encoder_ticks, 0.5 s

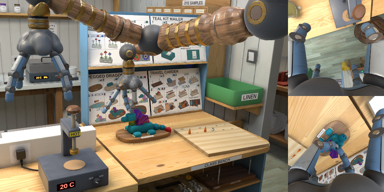R joints 28 85 -109 75 88 -74 78, 780 -175 1025, -3 -6 -100, 87 -49 0, 13, tips 0 -16 179, 139 0 164, 0 17 179, -142 0 161. L joints -24 75 70 99 -77 -111 20, 675 449 1257, 0 0 -100, 0 -100 0, 195, tips 0 110 179, 110 0 179, 0 -110 179, -110 0 179. Torso joints 524. Base. Camera -66 1056 1490, 51 -82 -26, -84 -54 4
2369,3014,811,2903,3054,1201,2932,13,0,-16,179,139,0,164,0,17,179,-142,0,161,1776,2906,2847,3169,1168,784,2280,195,0,110,179,110,0,179,0,-110,179,-110,0,179,524,0,0,2048

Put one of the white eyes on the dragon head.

2355,3013,797,2899,3034,1198,2934,9,0,-14,178,142,0,161,0,14,178,-142,0,161,1776,2906,2847,3169,1168,784,2280,195,0,110,179,110,0,179,0,-110,179,-110,0,179,524,0,0,2048
